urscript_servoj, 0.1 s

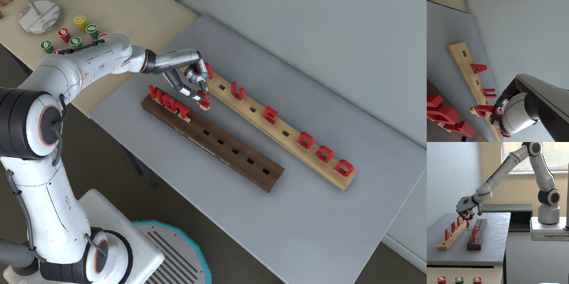R joints -35 18 112 -89 67 49, 607 126 153, 6 -66 -75, 100 1 6, 0, tips 22 50 176, 24 77 178, 9 64 90, -15 61 79, -31 59 72. Torso joints 530. Base. Camera 193 -308 1035, 31 30 -90, 66 -75 -2
servoj([-0.6056, 0.3171, 1.9634, -1.5589, 1.1666, 0.8596])
rq_move(255)
set_thumb([0.022, 0.050, 0.176])
set_index([0.024, 0.077, 0.178])
set_middle([0.009, 0.064, 0.090])
set_ring([-0.015, 0.061, 0.079])
set_little([-0.031, 0.059, 0.072])
set_torso([0.530])
set_base([0.000, 0.000, 0.0000])

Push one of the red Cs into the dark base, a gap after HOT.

servoj([-0.5745, 0.2128, 2.1092, -1.5855, 1.1337, 0.9007])
set_thumb([0.025, 0.068, 0.170])
set_index([0.027, 0.059, 0.171])
set_middle([0.009, 0.064, 0.089])
set_little([-0.030, 0.059, 0.072])
set_base([0.000, 0.000, -0.0004])
